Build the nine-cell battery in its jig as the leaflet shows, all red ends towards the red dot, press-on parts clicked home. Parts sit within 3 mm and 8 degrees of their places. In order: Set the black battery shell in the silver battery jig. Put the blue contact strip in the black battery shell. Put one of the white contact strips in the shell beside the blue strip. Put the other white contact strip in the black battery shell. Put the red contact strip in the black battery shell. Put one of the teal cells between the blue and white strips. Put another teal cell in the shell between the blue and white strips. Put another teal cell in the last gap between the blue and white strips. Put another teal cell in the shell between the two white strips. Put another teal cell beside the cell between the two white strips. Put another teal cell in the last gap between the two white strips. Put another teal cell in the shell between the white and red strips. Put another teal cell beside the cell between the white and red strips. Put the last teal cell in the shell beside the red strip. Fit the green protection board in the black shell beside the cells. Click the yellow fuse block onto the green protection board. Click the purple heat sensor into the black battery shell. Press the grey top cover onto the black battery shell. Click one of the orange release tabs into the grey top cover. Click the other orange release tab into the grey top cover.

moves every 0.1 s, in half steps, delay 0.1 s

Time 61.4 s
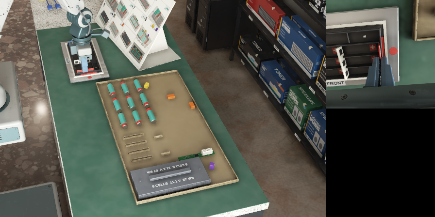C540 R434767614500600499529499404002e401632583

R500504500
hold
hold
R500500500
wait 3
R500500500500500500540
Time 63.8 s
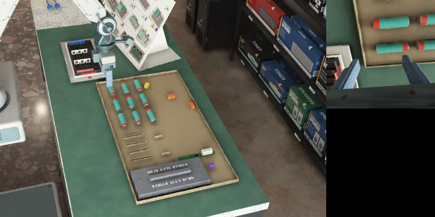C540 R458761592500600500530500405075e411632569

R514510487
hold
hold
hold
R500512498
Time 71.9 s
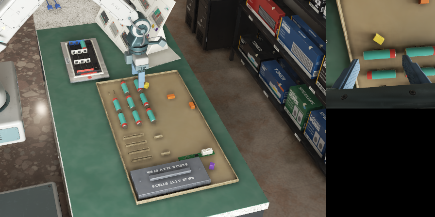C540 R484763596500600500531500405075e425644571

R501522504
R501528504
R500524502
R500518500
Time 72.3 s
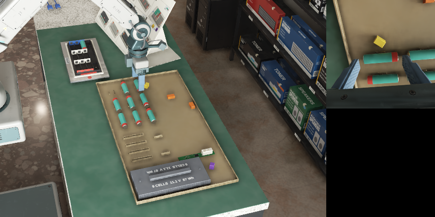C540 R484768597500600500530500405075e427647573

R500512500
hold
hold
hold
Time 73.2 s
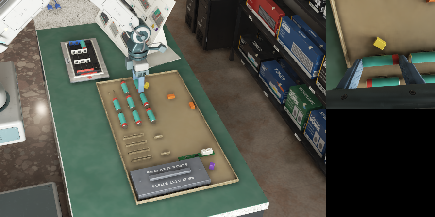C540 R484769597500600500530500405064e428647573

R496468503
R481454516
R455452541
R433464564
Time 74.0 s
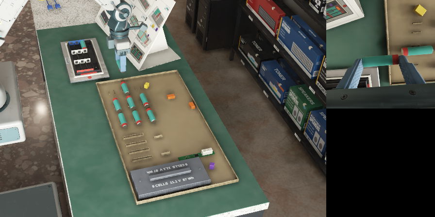C540 R463758617500600500530500405064e412637581

R419500577
R419498577
R419498575
R419500575502502500500
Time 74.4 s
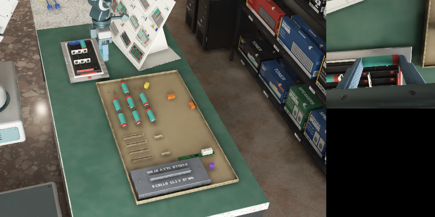C540 R446758633500600499530499405064e404636588

R419500575
R421502574
R421502574
R431506564
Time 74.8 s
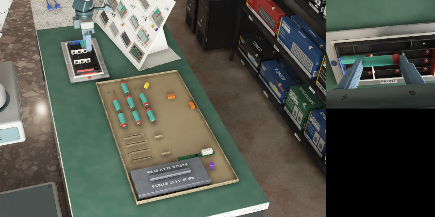C540 R431758646501600500529500404064e398636594

R450512546
R472514526
R490508510
hold
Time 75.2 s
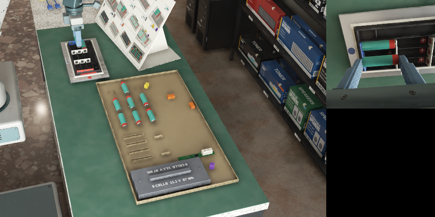C540 R422760655501600500529500404064e393638601

hold
hold
R500502500
R498504500
R498508502
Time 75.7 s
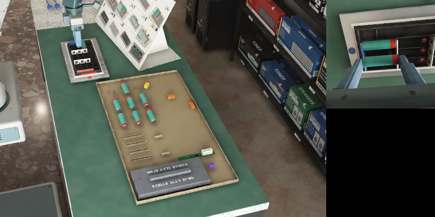C540 R422761655500600500529500404064e393639601

R500510500
R500512500
R500512498
R500512500
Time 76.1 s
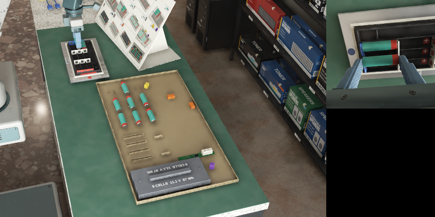C540 R422763655500600500529500404064e394639602

R500510500
R500510500
R500508500
hold
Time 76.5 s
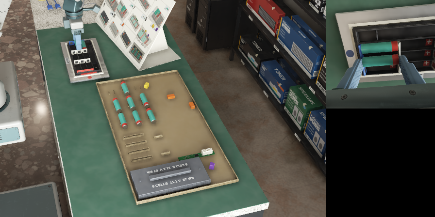C540 R422765655500600500529500404064e394641604

hold
R500502500500500502511
hold
R502502498500500500500
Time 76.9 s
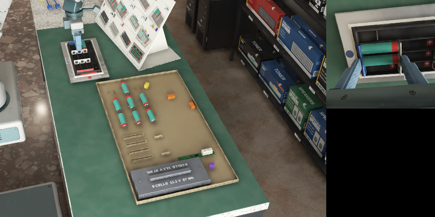C540 R422766655500600500529500404075e394641604

hold
R502494498
R507478493
R517466481
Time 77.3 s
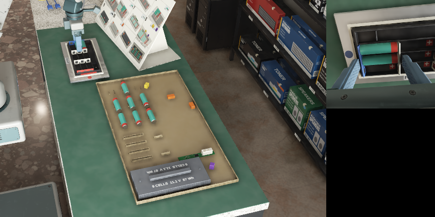C540 R422765655500600500529500404075e394640603

R540470454
R563484427
R577494414
R577498412
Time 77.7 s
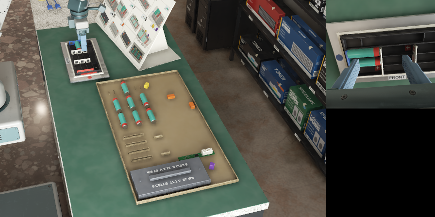C540 R432760644500600500529500404075e399636594

R577498414
R577500412
R577500412
R575500412
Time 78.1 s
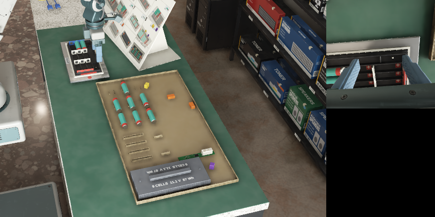C540 R448760625500600500529500404075e406635584

R575500414
R575500414500498498500
R577500412
R577500412
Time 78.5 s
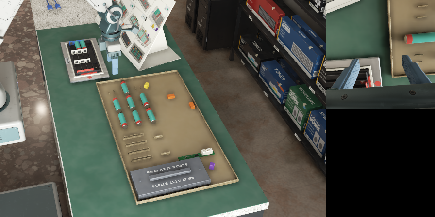C540 R462760609500600500530500404075e412636577

R577500412
R575502414
R573502415
R570506419
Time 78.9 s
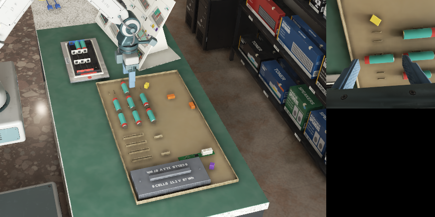C540 R480760589500600501530501405075e422640566

R555512437
R537516458
R517510481
hold
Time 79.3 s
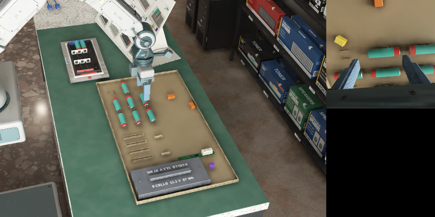C540 R490762577500600501530501405075e428644561

hold
hold
R500500500
hold
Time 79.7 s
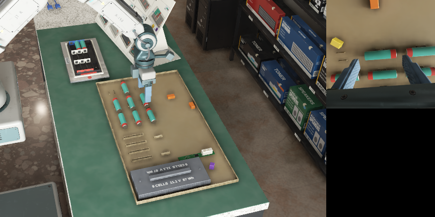C540 R490763577500600500530500405075e428644561

R500506500
R500518502
R500526502
R500526500
R498520500
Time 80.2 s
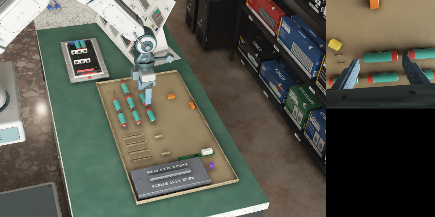C540 R491766577500600500530500405075e430646562

R500514500
R500508500
hold
hold
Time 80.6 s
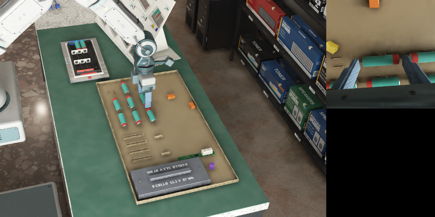C540 R490769577500600500530500405075e431647562

R500500500498500500460
R500500500498500500460
R500500500500500500460
R500500500500500500490
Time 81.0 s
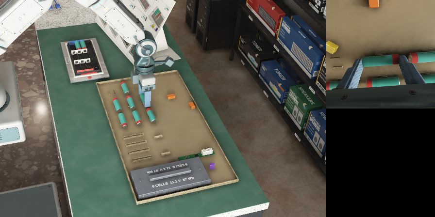C540 R490769577500600500530500405064e431647562

R500500500500500500490
R500486500500500500490
R498466502
R481454520
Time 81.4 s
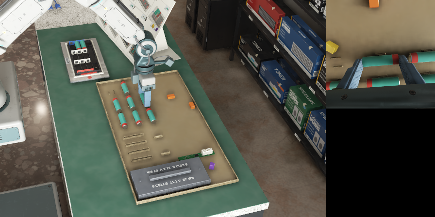C540 R490767577500600500530500405064e429646562

R456454545
R435464567
R427478575
R425490577
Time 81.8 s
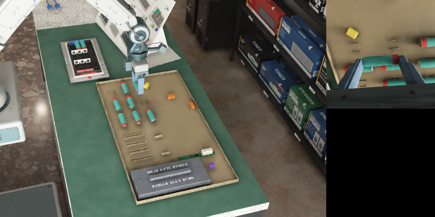C540 R480759587501600500530500405064e419638567

R425496577
R426498579
R425498577
R423498578
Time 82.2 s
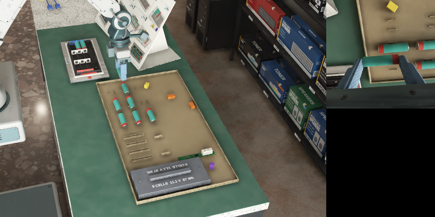C540 R467758602500600500530499405064e413635573

R423500578
R424500580502500502500
R423500578
R425498577
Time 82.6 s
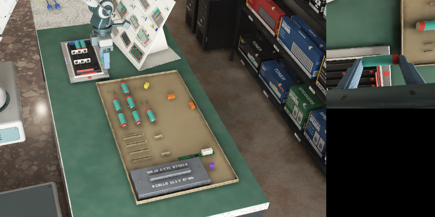C540 R450758618500600500530500405064e405633581

R425500577
R424500580
R423500578
R425502577
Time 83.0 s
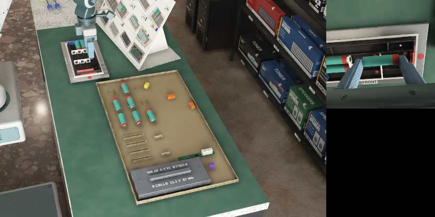C540 R433758637500600500530500405064e396634591

R427504575e477512537
R437508563
R456512545
R474512525
